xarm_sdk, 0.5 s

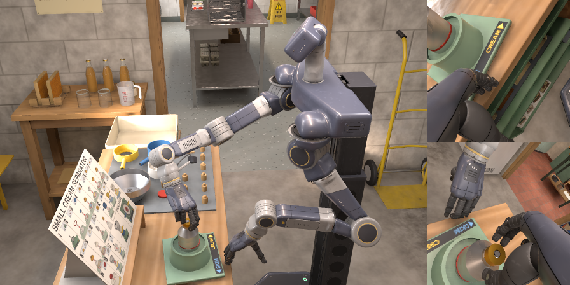R 461 215 172, 0 0 -100, -57 82 0, 44, tips 16 16 125, 24 75 125, 6 75 125, -10 40 66, -21 39 60. L 264 256 38, -23 6 -97, -89 39 23, 96, tips 15 12 123, 21 -106 124, 4 -106 125, -13 -107 122, -28 -104 102. Base. Camera 380 1323 1093, -1 -87 -49, -100 2 -2
right.set_servo_cartesian([461.3, 214.9, 171.9, 179.8, 0.0, -145.4])
right.set_gripper_position(393)
right.move_thumb(16.4, 16.0, 124.6)
right.move_index(23.9, 75.3, 125.3)
right.move_middle(5.9, 75.4, 124.9)
right.move_ring(-9.7, 40.5, 66.0)
right.move_little(-21.5, 39.1, 59.7)
left.set_servo_cartesian([263.9, 256.4, 37.7, 166.5, -1.8, -113.4])
left.set_gripper_position(850)
left.move_thumb(15.0, 12.1, 123.1)
left.move_index(21.1, -105.7, 124.2)
left.move_middle(4.0, -106.2, 125.3)
left.move_ring(-12.5, -106.9, 121.6)
left.move_little(-28.1, -104.4, 102.2)
base.move(0.0, 0.0, 0.0)

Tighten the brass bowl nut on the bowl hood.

right.set_servo_cartesian([461.1, 215.0, 172.1, 179.8, -0.1, -145.4])
right.set_gripper_position(180)
right.move_thumb(15.2, 28.0, 124.2)
right.move_index(23.5, 65.3, 125.4)
right.move_middle(5.9, 66.9, 125.5)
right.move_ring(-9.8, 40.4, 65.2)
right.move_little(-21.1, 38.8, 59.3)
left.set_servo_cartesian([263.9, 256.3, 37.7, 166.5, -1.7, -113.4])
base.move(0.1, 0.2, 0.0)
